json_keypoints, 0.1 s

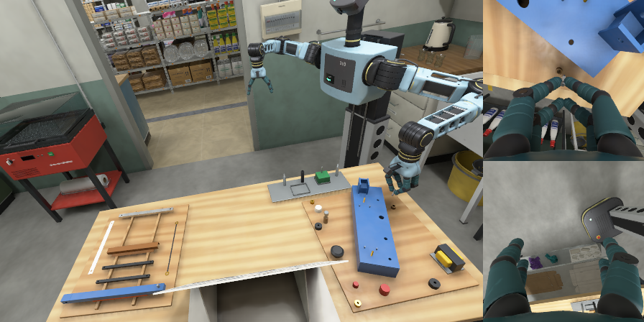R 362 -340 239, 0 0 -100, -87 50 0, 112, tips 19 -66 131, 19 66 131, -19 66 131, -19 -66 131. L 245 501 98, 0 1 -100, -3 -100 -1, 1, tips 19 8 131, 19 -10 131, -19 -5 131, -19 7 130. Base. Camera 925 904 770, -23 -77 -60, -91 39 -14
{"right": {"points": [362.1, -339.9, 359.3, 418.7, -372.8, 239.0, 304.5, -307.0, 239.5], "thumb": [18.6, -65.9, 131.2], "index": [18.6, 65.7, 131.2], "middle": [-18.6, 65.7, 131.2], "ring": [-18.6, -65.7, 131.2]}, "left": {"points": [245.1, 500.5, 217.6, 244.6, 490.5, 97.6, 245.3, 511.8, 97.7], "thumb": [18.6, 7.9, 131.1], "index": [18.6, -9.6, 131.1], "middle": [-18.6, -5.2, 130.7], "ring": [-18.6, 6.9, 130.3]}, "base": [0.0, 0.0, 0.000]}

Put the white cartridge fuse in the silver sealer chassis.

{"right": {"points": [362.2, -340.1, 359.3, 418.7, -372.9, 239.0, 304.6, -307.2, 239.5]}, "left": {"points": [265.4, 470.4, 268.2, 265.1, 461.0, 148.2, 265.3, 481.0, 148.3], "thumb": [18.6, 2.0, 128.8], "index": [18.6, 0.0, 127.2], "middle": [-18.6, 1.6, 127.5], "ring": [-18.6, 0.5, 127.3]}}
